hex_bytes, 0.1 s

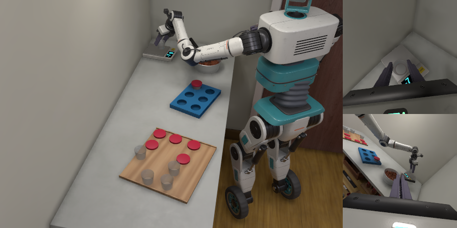R 472 867 1846, -95 24 -20, -28 -40 87, 3. L -59 994 1923, -36 82 44, 78 0 62, 51. Base. Camera 1091, 1 63 78, 100 -1 0

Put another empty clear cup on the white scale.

800800800800800800FFF7D08098588008008009EE800800800
